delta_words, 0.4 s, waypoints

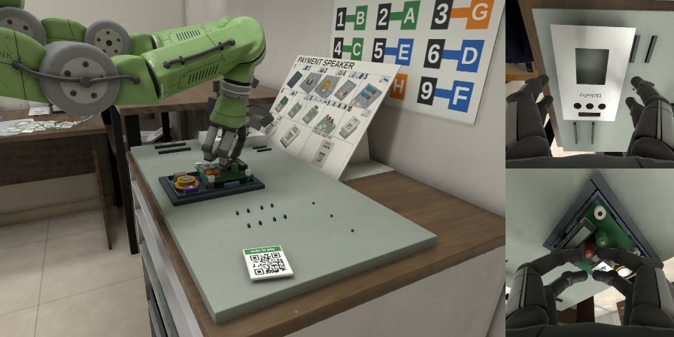R -66 261 703, -20 98 6, -31 0 -95, 18, tips 18 -17 130, 18 17 131, -18 11 131, -18 -11 131. L -64 252 980, 0 100 0, 43 0 -90, 122, tips 19 69 147, 18 -69 147, -18 -69 147, -18 69 147. Base. Camera 1184, 0 36 93, 100 -1 0

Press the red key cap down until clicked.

R up 3 open 6t500495501i500501500m500506500r500493500 L right 0 tipaway 0 open 1t500500500i500499500m500500500r500500500 B500500500
